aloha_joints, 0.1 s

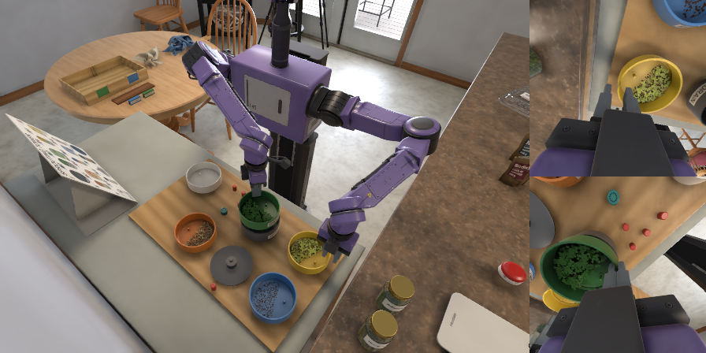R joints 126 -17 61 74 -19 -82 140, 415 161 120, 0 0 -100, -70 -72 0, 4. L joints 150 76 24 101 -50 -98 46, 460 460 89, 0 0 -100, 0 -100 0, 24. Torso joints 749. Base. Camera 930 533 878, -57 -38 -73, -57 82 2
[2.626, 1.331, 0.418, 1.763, -0.866, -1.715, 0.811, 0.25, 2.194, -0.296, 1.067, 1.288, -0.334, -1.423, 2.435, 0.04, 0.749, 0.000, 0.000, 0.000]

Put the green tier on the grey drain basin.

[2.626, 1.331, 0.418, 1.764, -0.866, -1.715, 0.812, 0.25, 2.183, -0.313, 1.053, 1.290, -0.353, -1.382, 2.439, 0.00, 0.749, 0.000, 0.000, 0.000]
